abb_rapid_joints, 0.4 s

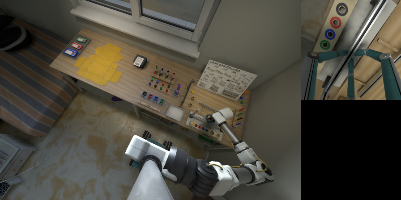R joints 38 61 -69 107 57 -72 48, 471 -349 68, 3 0 -100, 100 -2 3, 14, tips 0 -15 199, 11 7 199, -11 7 200. Torso joints 500. Base. Camera 26 13 1253, 33 16 -93, 42 -91 -1
MoveAbsJ [37.9,60.6,-69.3,106.8,57.2,-71.6,48.0], vmax, fine, tool0;
g_MoveTo 14.4;
Set_thumb [0.0,-14.9,199.1];
Set_index [10.8,7.0,199.1];
Set_middle [-11.2,6.9,199.5];
Set_torso [500.2];
Set_base [0.0,0.0,0.0];

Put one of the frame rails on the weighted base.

MoveAbsJ [37.2,59.9,-69.6,105.6,56.4,-70.6,47.7], vmax, fine, tool0;
g_MoveTo 0.5;
Set_thumb [0.0,-1.4,194.8];
Set_index [5.4,-3.1,195.7];
Set_middle [-5.7,-3.0,196.2];
Set_base [0.2,-0.1,0.0];
